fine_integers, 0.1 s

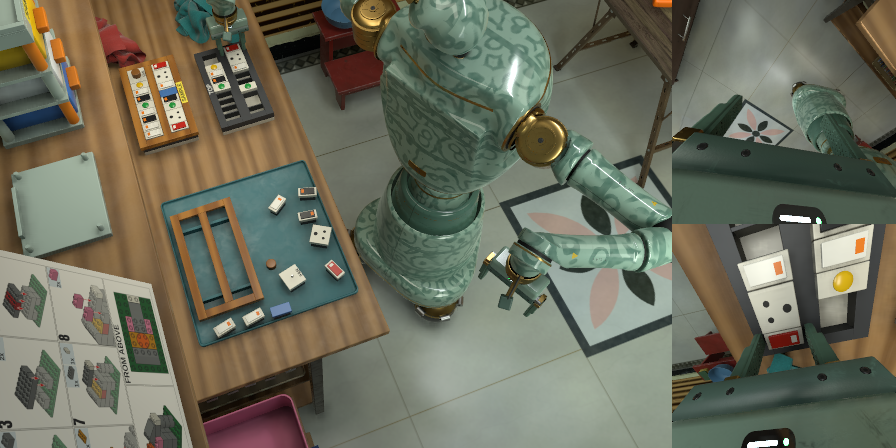R 192 -695 810, 0 0 -100, 91 -41 0, 57. L 329 379 987, 0 0 -100, 0 -100 0, 110. Base. Camera 929 443 2214, -34 -32 -89, -70 72 1
19152,-69503,81027,26412,16996,-68,5672,32899,37859,98703,31415,6,-44,11000,0,0,0

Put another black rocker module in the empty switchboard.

19178,-69511,82088,26417,16993,-70,6272,32900,37864,98696,31415,7,-44,11000,-7,-14,0
